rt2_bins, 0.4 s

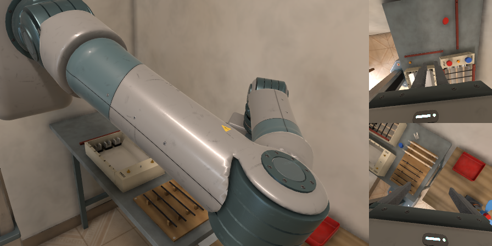R 457 -394 269, 21 25 -94, 43 -89 -15, 128. L 478 417 221, 0 0 -100, 100 1 0, 25. Base. Camera -103 -767 725, 60 66 -45, 76 -65 5

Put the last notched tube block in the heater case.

0 125 158 64 107 145 160 0 128 128 128 128 128 128 205 128 128 128
